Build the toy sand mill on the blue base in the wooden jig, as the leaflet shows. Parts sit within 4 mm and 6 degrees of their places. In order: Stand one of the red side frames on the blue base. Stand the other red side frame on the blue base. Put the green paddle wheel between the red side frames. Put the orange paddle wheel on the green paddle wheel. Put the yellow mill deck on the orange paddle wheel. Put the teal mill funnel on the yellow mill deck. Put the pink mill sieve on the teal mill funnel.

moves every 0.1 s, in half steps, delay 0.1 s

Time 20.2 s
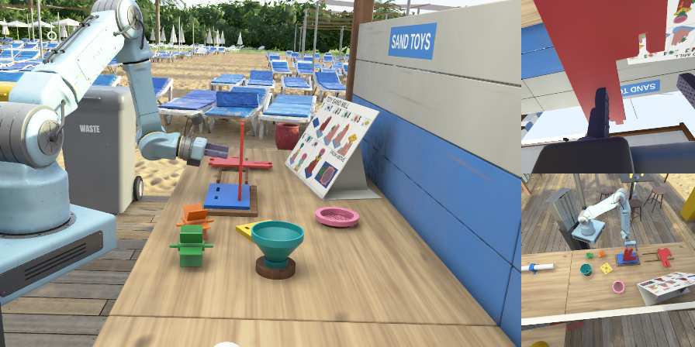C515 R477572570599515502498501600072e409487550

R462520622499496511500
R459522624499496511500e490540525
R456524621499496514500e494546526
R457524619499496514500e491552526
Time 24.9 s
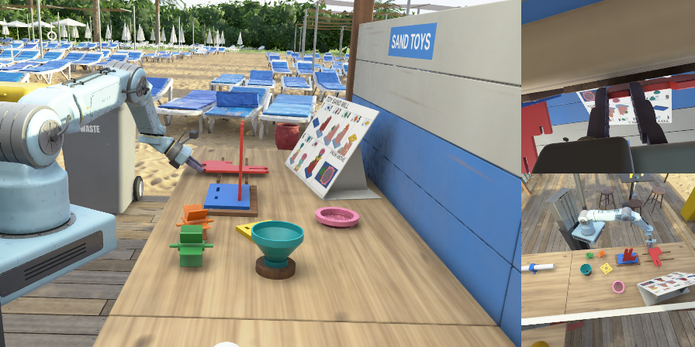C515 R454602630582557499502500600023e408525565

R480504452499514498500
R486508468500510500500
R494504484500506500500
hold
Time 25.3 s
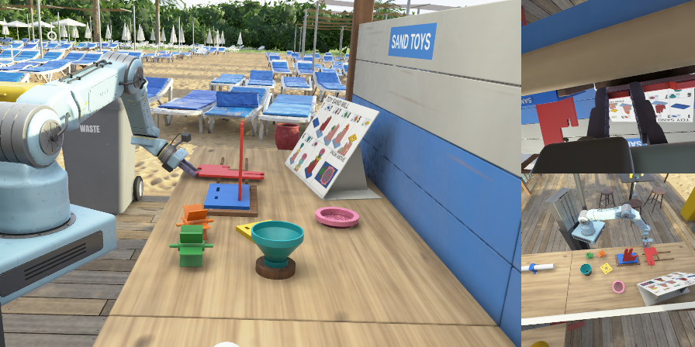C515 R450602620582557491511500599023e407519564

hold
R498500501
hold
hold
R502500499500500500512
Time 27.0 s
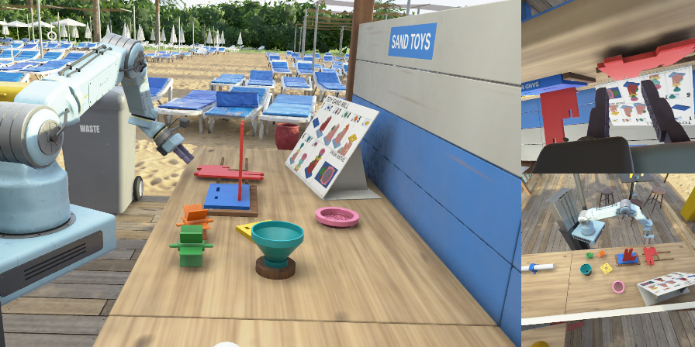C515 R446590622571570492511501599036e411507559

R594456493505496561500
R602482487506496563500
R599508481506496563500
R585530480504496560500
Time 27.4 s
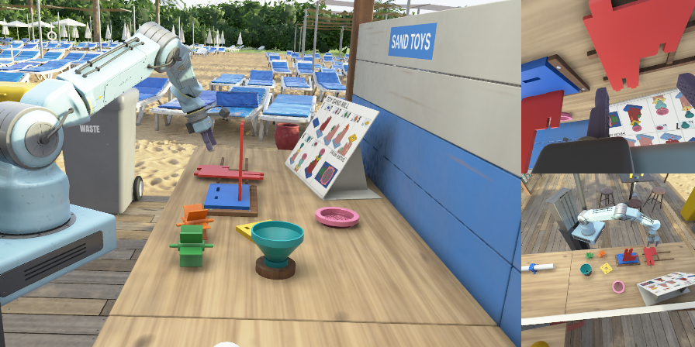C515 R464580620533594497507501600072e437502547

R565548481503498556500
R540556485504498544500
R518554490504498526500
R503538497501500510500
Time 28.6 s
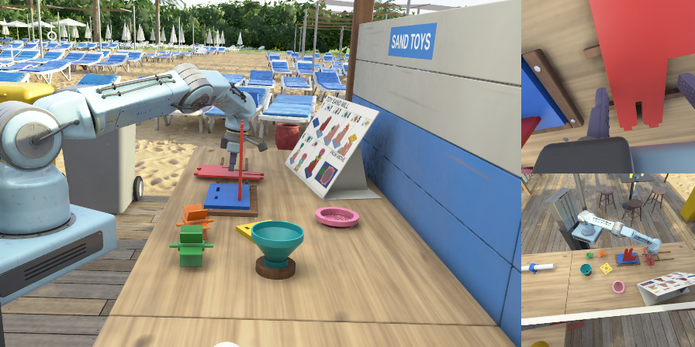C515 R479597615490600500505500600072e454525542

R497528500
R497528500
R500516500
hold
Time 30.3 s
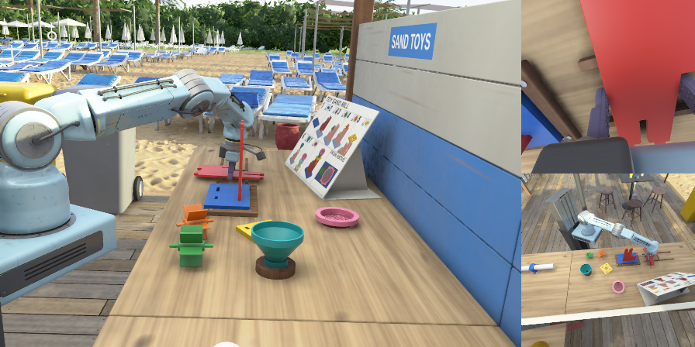C515 R478603615491600500505500600069e454528543

R501438489499500472500e496418480
R499434477500498457500
R499430464500498450500
R497430453498498449500
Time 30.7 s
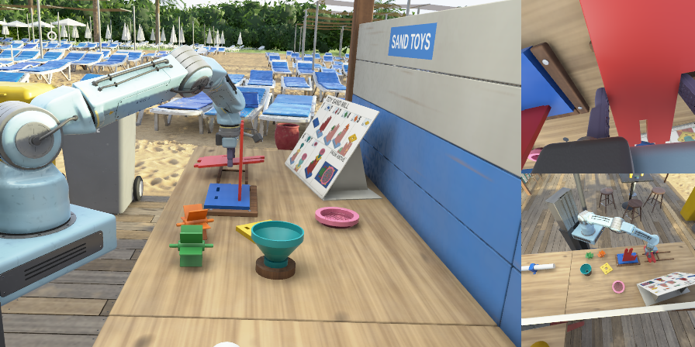C515 R478590613510600500505500600069e452511539

R495432441500498448500
R492434433499498446500
R489434420499498443500e427400473
R487434408499498440500
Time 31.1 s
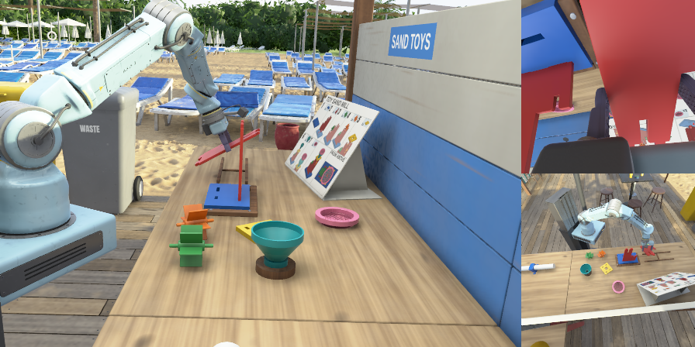C515 R477575600547588500503499600069e440486533

R487438395499498440500
R486446388498500439500
R488458384498500436500e435464495
R491472384498498436500
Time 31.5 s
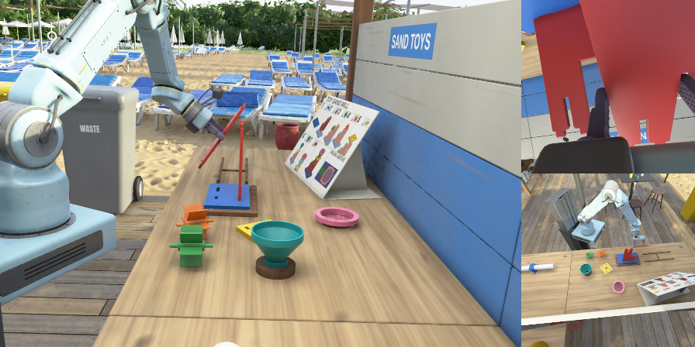C515 R474562578581559500501499600069e422468528

R495492396497498442500
R499512416498500449500
R506530445499500462500
R509540477499500480500
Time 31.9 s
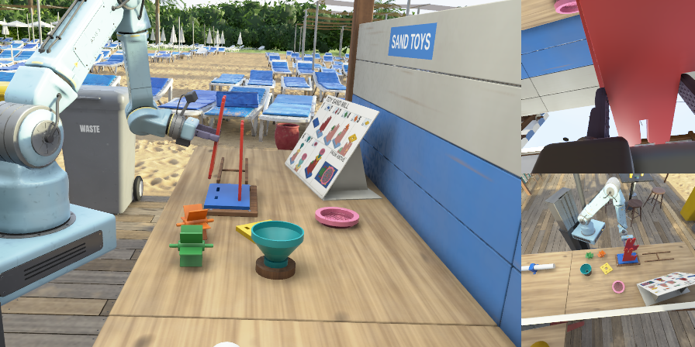C515 R472559556598520501499500600069e414470534

R508532494
hold
R499502498502500499500
hold
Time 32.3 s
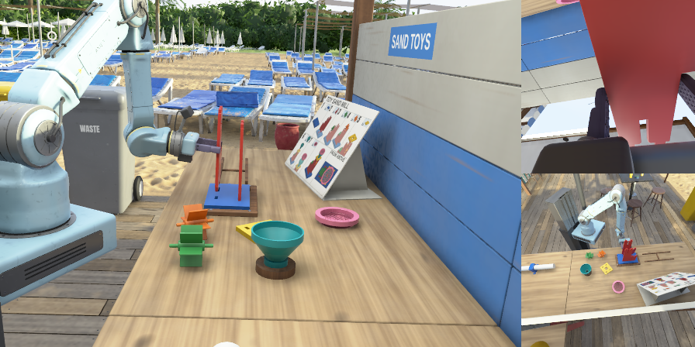C515 R474565553599512501499501600069e415478542

hold
R500510500
R500520500
R500524503
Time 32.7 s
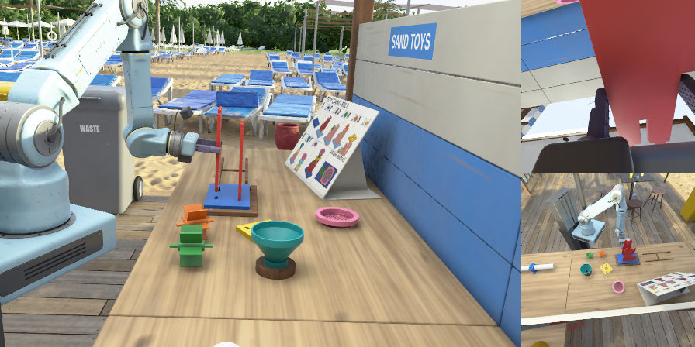C515 R474566553599511501499500600069e415480542

R498524501500500500508
R500530500
R500532500e511530517
R500522500
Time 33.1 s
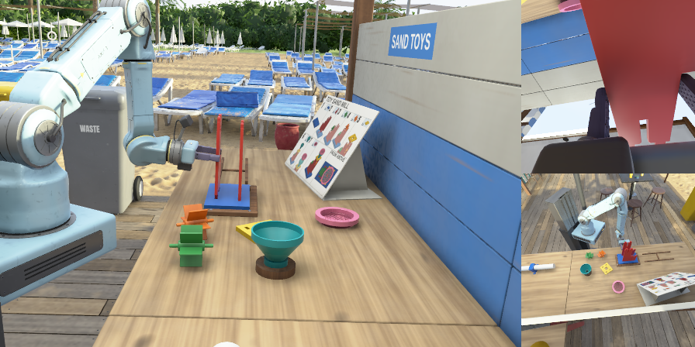C515 R474572553599511501499500600070e416485546

hold
hold
R500502500498500501510
hold
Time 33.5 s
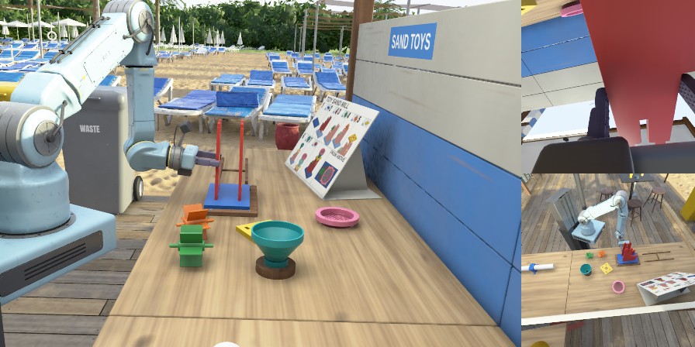C515 R474574553599511501499500600070e417487547

R500500500
hold
R499496498500502500500
R493494498
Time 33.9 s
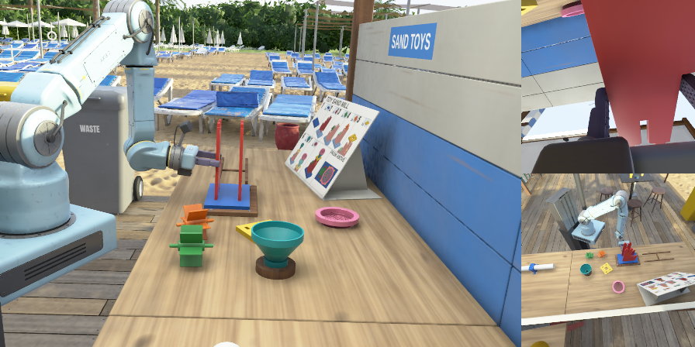C515 R474574553599511501499500600072e417487547

R487492500
R482490500
R473486499
R466484497
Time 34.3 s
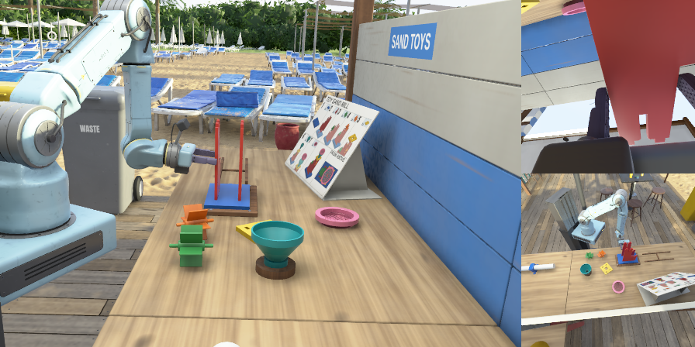C515 R471573553599511501499500600072e415486547

R470486499
hold
hold
R500500500
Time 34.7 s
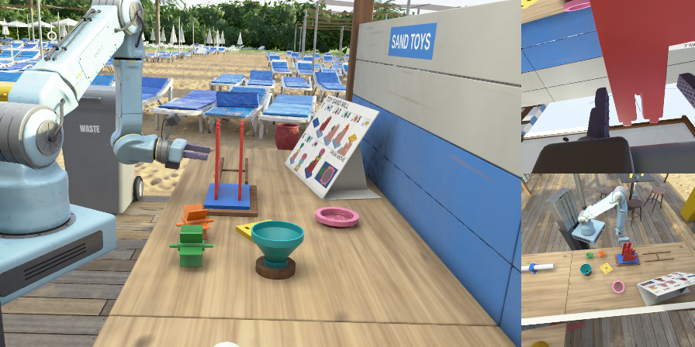C515 R466570552599511501499500600072e411483546

hold
hold
hold
hold
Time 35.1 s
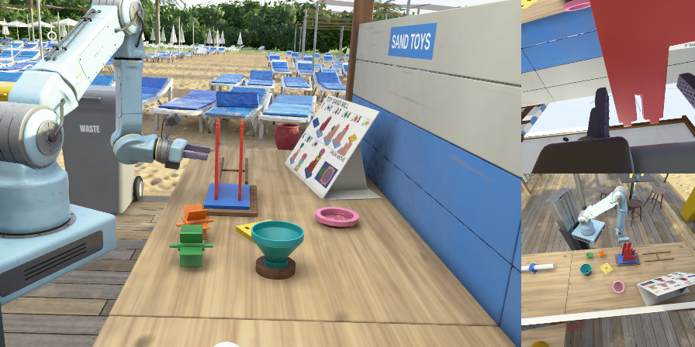C515 R465570552599511500499500600072e411483546

hold
R486500478501512504500
R471500451502524511500
R463498426503538519500e521468469
R462498409504550523485e535462457
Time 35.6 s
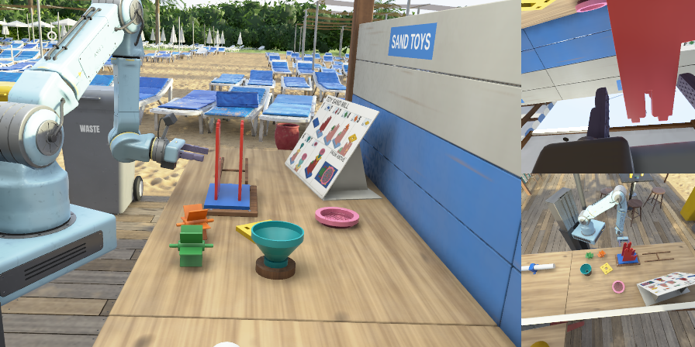C515 R462570548599515492508500600072e411481545

R469498403506554526500
R478496403509558526500
R488496405514560525500
R491496410515560524500
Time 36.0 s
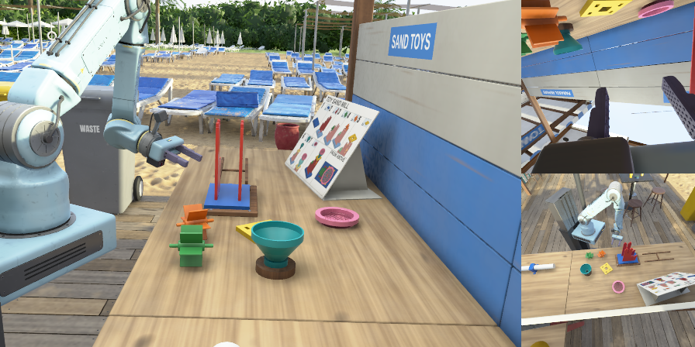C515 R455569527584533457545500589057e420473534

R497496416518560521500
R501498421521562522500
R506498427524562519500e547468413
R507498431526562515500e541472410
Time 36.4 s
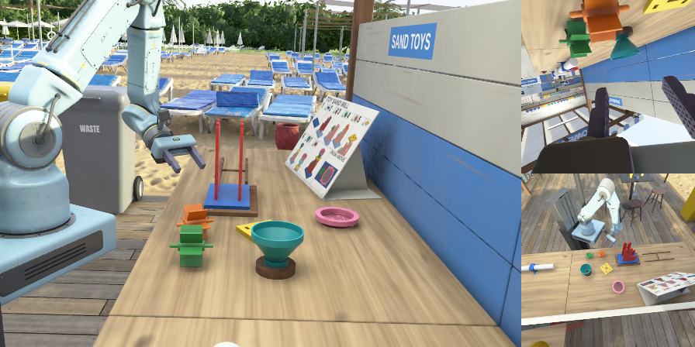C515 R454569509551552432580500560057e429465518

R506500437528562511500
R507502444529562509500
R510504447531564505500
R511504451530564501500
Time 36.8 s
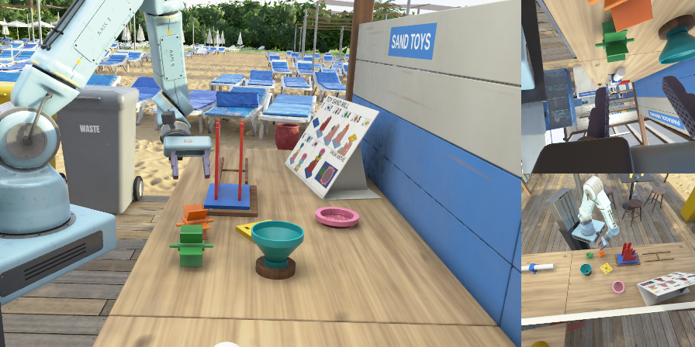C515 R455569495512570430599500517057e436459499

R512506458531566497500
R514508461532568494500
R515508466531568490500
R517510470530570485500
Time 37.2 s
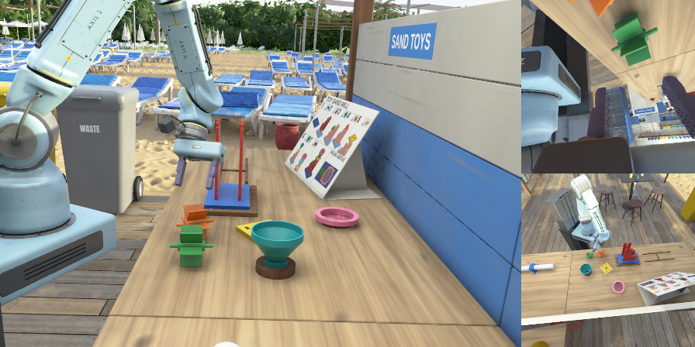C515 R458570485483585450594500467057e438455483

R516512473528572481500
R517514477526572475500e489490444
R516516481521572472500
R517518483519572470500
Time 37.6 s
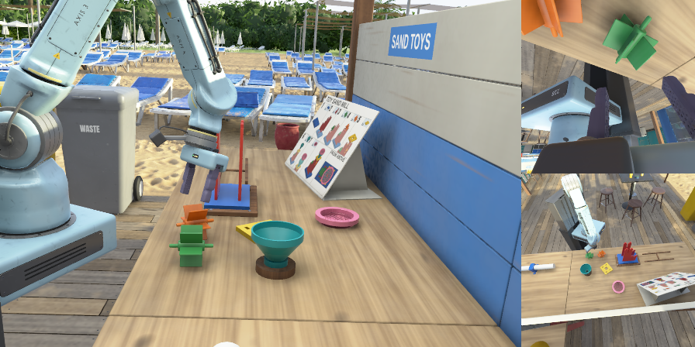C515 R462573479478596481564500423057e437453470

R515518487514568470500
R512518490508560472500
R509524495504542480500
R506530498502522490500
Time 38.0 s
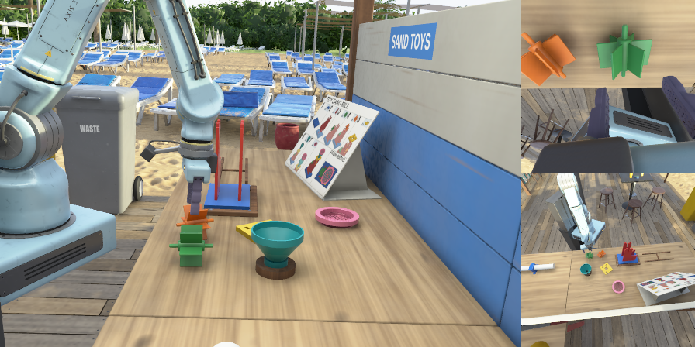C515 R465577476495600499518500402057e434452466

R502522499
hold
hold
hold
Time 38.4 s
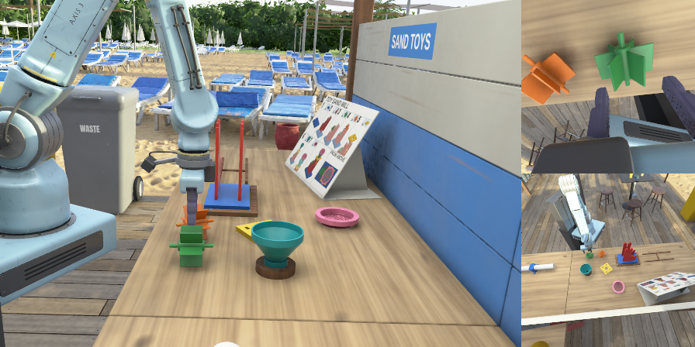C515 R465581475499600500508500400057e438454468

R500516500
R497530500
R497532500
R497526500
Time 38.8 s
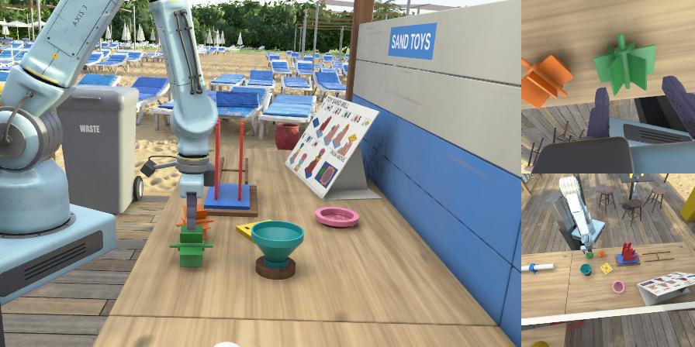C515 R465584475499600500508500400057e441456469

R499524498
R500524500
R500514500
hold
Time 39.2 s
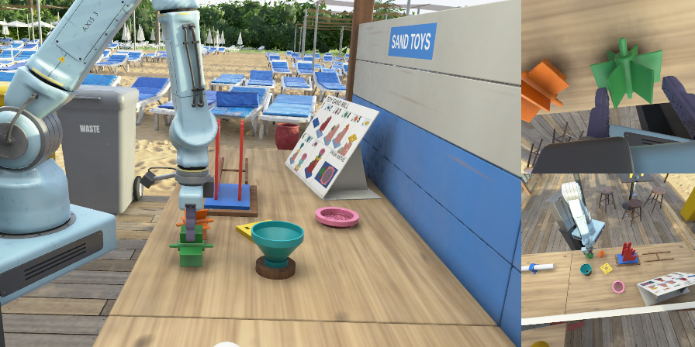C515 R465590475499600500508500400057e447459471

R500500500
R500500500500500500460
R500500500500500500460
R500500500500500500460
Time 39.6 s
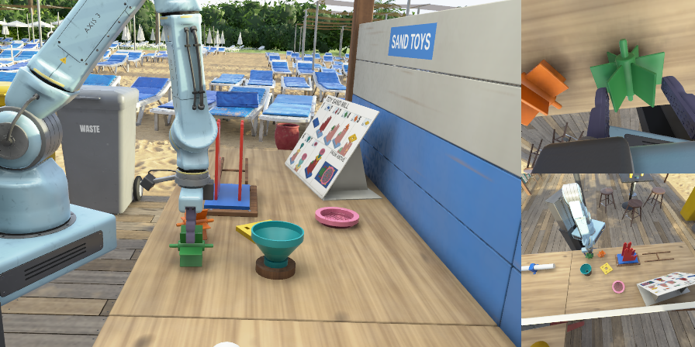C515 R465591475499600500508500400053e447460471

R500500500500500500460
R500500500500500500490
R500500500500500500490
R500500500500500500490
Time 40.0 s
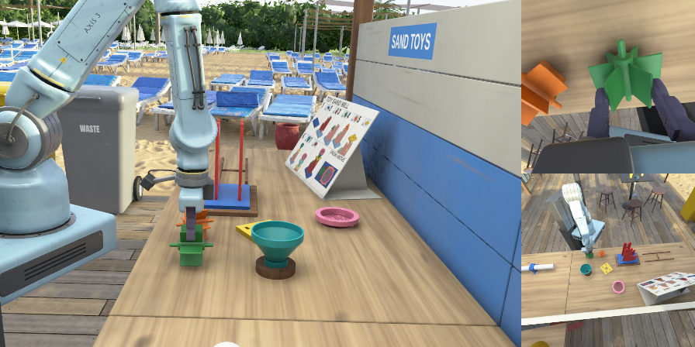C515 R465590475499600500508500400043e447460471

hold
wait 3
R501478502
R501452504
R501434517497500500500
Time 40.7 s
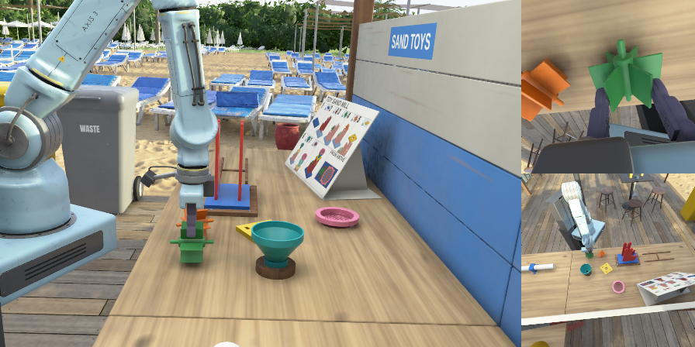C515 R465587476499600500508500400043e445459470

R506426534494500500500
R509414553493500501500
R509406566493500501500
R508406574493500498500
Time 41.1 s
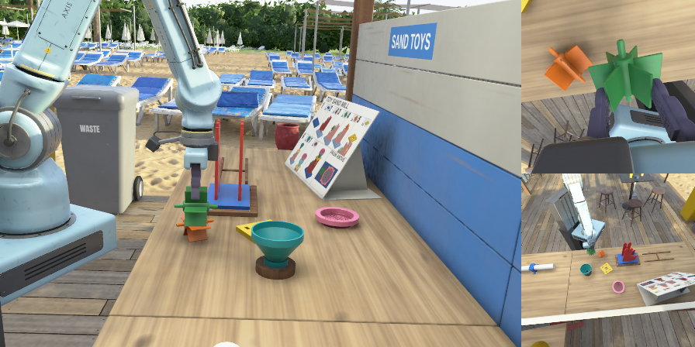C515 R466570484500600495508496400043e429449473

R508408583493502498500
R507414589493502501500
R508418593493500501500
R507426597493500501500
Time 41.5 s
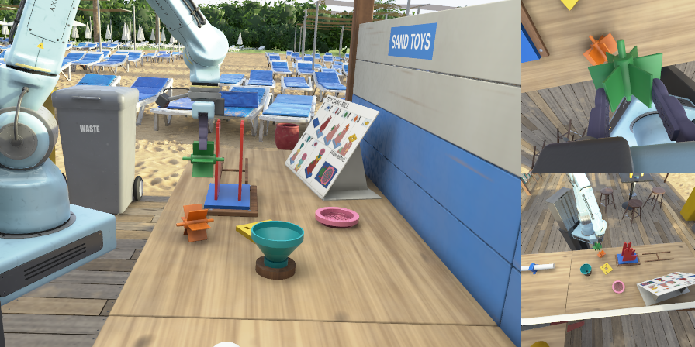C515 R468550503500599490507490401043e416445477

R505432598494502500500
R505440604494502500500e519510528
R506444608493500501500
R505452611493500501500
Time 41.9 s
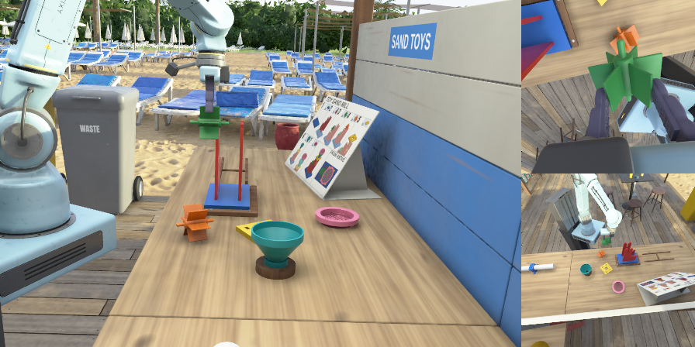C515 R469535525500599485506485401043e415445483

R504458615493500498500
R506466618493502498500
R505474620494502500500
R506484621493502501500
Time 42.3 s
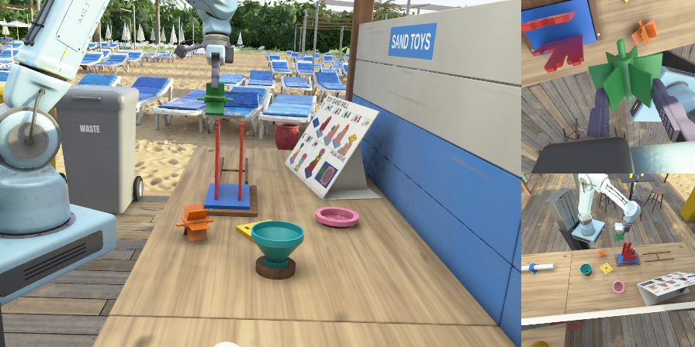C515 R470525550501598479505479402043e423451495

R506494621492500499500
R509510618492500499500
R510522613493502498500
R512542600492502499500
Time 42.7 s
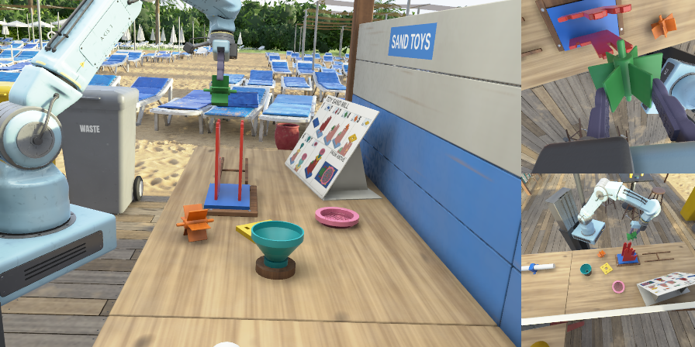C515 R472524576500596473504473404043e430464516

R514560590490500498500
R519584571489502499500
R521604543489502499500
R525610510489502499500
